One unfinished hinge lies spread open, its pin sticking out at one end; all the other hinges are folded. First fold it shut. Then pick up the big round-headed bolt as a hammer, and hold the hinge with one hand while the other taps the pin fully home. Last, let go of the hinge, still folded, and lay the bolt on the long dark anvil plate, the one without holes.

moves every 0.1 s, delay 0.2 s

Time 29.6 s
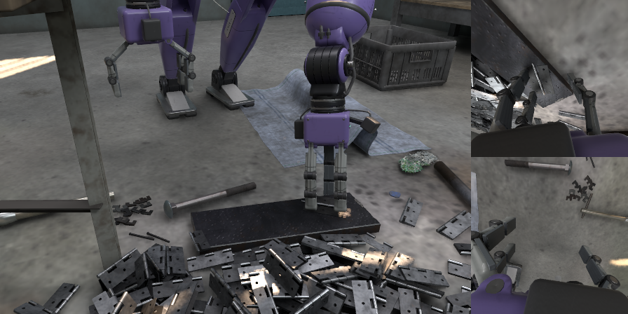C528 R456561440500600500408500460128e386482483 L544603407505596474531524592076e553480478

L500500500
hold
L500500501
hold
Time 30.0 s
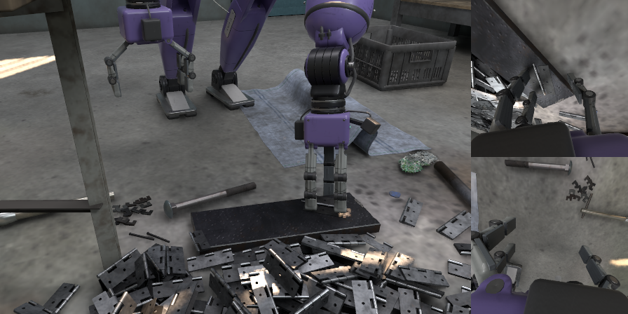C528 R456561440500600500408500460128e386482483 L545603407505596473531524592076e553480478

hold
hold
L499502501501498499490
L499503502501497499478
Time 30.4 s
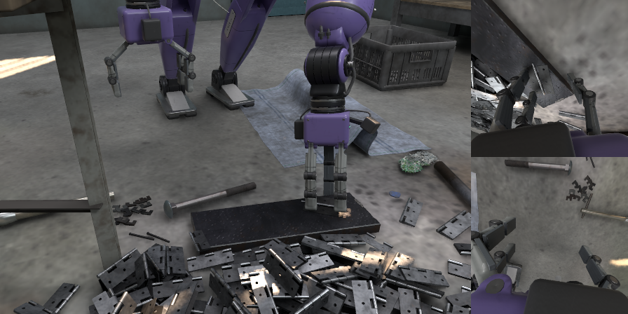C528 R456561440500600500408500460128e386482483 L544603407505596474531524592076e553480478

L500504504502498503500
L501504507502500506500
L502503509502501508500
L504503511502502507478
